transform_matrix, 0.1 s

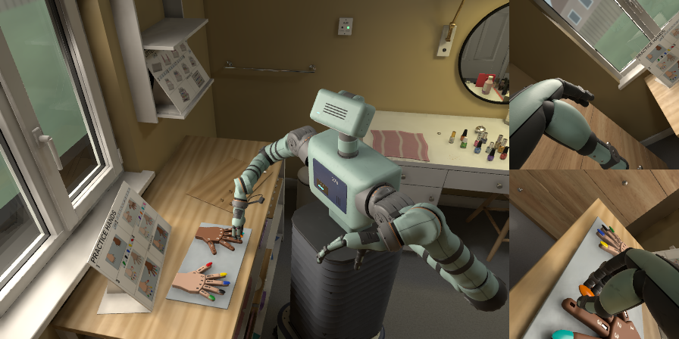R 357 -207 837, 3 2 -100, 73 68 4, 10, tips 13 27 105, 17 50 105, 4 50 106. L 355 363 1250, 38 -18 -91, -82 38 -42, 81, tips 13 10 103, 18 -89 104, 3 -90 105. Base. Camera 783 802 1930, -37 -73 -58, -88 47 -3
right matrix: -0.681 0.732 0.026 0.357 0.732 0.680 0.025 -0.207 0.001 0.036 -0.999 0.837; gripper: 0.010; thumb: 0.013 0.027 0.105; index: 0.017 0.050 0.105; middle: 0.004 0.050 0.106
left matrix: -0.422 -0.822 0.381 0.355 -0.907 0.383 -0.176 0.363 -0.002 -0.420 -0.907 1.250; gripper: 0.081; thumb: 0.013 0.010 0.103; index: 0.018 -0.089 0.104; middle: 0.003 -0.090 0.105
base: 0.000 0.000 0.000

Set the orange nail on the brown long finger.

right matrix: -0.687 0.726 0.024 0.357 0.727 0.687 0.025 -0.207 0.001 0.035 -0.999 0.835; gripper: 0.000; thumb: 0.013 0.032 0.103; index: 0.018 0.047 0.104; middle: 0.004 0.048 0.105
left matrix: -0.422 -0.823 0.381 0.355 -0.907 0.384 -0.176 0.363 -0.002 -0.420 -0.908 1.250
